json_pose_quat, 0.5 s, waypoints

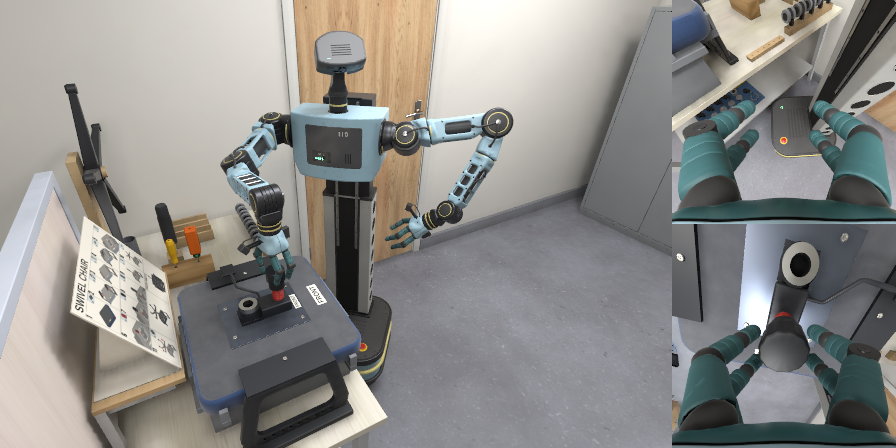R 572 -29 988, 0 0 -100, -52 -85 0, 47, tips 19 -32 131, 19 32 131, -19 32 131, -19 -32 131. L 146 230 872, -5 -80 -60, -100 7 0, 59, tips 19 38 131, 19 -37 131, -19 -37 131, -19 37 131. Base. Camera 1299 366 1635, -81 -25 -52, -28 96 -2
{"right": {"position": [0.572, -0.029, 0.988], "rotation": [0.001, 0.962, -0.272, 0.000], "gripper": 0.047, "thumb": [0.019, -0.032, 0.131], "index": [0.019, 0.032, 0.131], "middle": [-0.019, 0.032, 0.131], "ring": [-0.019, -0.032, 0.131]}, "left": {"position": [0.146, 0.230, 0.872], "rotation": [0.326, 0.610, -0.654, 0.306], "gripper": 0.059, "thumb": [0.019, 0.038, 0.131], "index": [0.019, -0.037, 0.131], "middle": [-0.019, -0.037, 0.131], "ring": [-0.019, 0.037, 0.131]}, "base": [0.000, 0.000, 0.000]}

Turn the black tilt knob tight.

{"right": {"position": [0.572, -0.030, 0.988], "rotation": [0.000, 0.945, 0.328, 0.000], "gripper": 0.048, "middle": [-0.019, 0.033, 0.131], "ring": [-0.019, -0.033, 0.131]}, "left": {"position": [0.147, 0.230, 0.872], "rotation": [0.326, 0.610, -0.654, 0.305], "gripper": 0.060, "index": [0.019, -0.038, 0.131], "middle": [-0.019, -0.038, 0.131], "ring": [-0.019, 0.038, 0.131]}}
